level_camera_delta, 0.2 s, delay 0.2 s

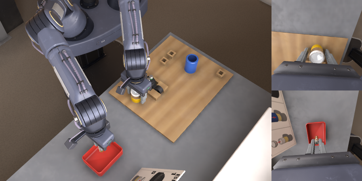R -136 979 421, 0 100 0, -75 0 66, 13. L -17 1061 660, 0 100 0, -75 0 66, 58. Base. Camera 1844, -2 84 54, 100 2 0

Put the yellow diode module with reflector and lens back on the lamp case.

R500500500500500500495 L499503500500500500479 B500500500
